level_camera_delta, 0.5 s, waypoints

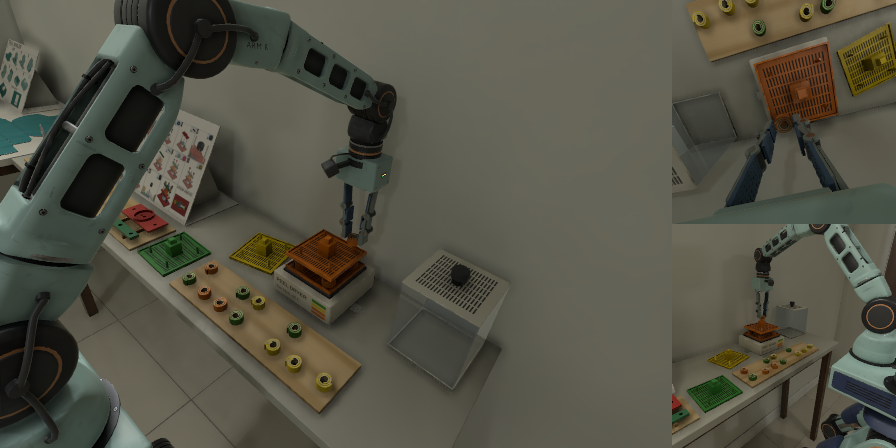R 76 435 652, 0 100 0, -78 0 63, 31. Base. Camera 1401, 4 54 84, 100 -8 0

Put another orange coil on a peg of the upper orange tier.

R501528498500500500496 B500500500
